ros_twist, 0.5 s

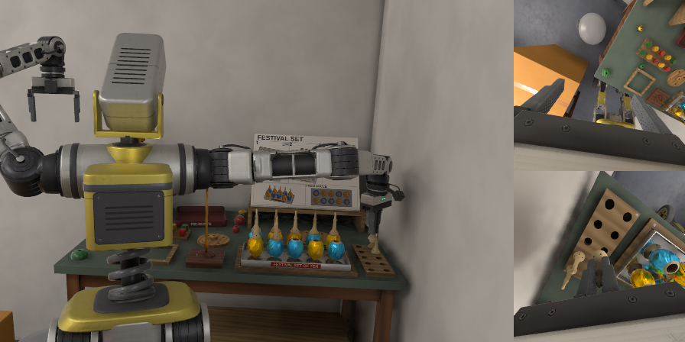R 142 -730 112, 0 0 -100, -47 88 0, 10. L 430 223 423, 0 0 -100, -2 -100 0, 110. Base. Camera -972 -19 547, 94 -27 -20, -27 -96 4

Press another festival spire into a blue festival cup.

right_twist: {linear: {x: 0.017, y: 0.199, z: 0.082}, angular: {x: 0.00, y: 0.00, z: 0.00}}
right_gripper: {position: 0.000}
left_twist: {linear: {x: 0.000, y: 0.000, z: 0.000}, angular: {x: 0.00, y: 0.00, z: 0.00}}
left_gripper: {position: 0.110}
cmd_vel: {linear: {x: 0.000, y: 0.000}, angular: {z: 0.000}}
